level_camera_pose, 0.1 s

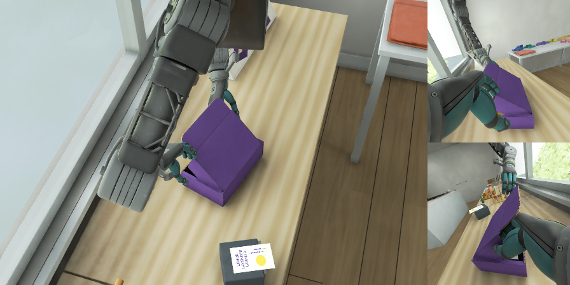R 38 1325 1142, 59 66 -46, -62 1 -78, 0, tips 16 42 123, 21 54 124, 4 55 124, -12 57 121. L -103 1271 913, 45 89 8, -25 20 -95, 66, tips 15 -7 125, 21 -88 125, 4 -87 125, -13 -88 122. Base. Camera 1455, -2 78 62, 100 2 0
R510831536559566454438501422000t500500500i500500500m500500500r500500500 L474818478545589508475520405066t500500500i500500500m500500500r500500500 B500500500

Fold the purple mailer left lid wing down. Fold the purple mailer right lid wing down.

R510832536559566454438502422000t501522489i499487494m501495498 L483818478534590526487532406090t500513500i500489500m500488500r500488500
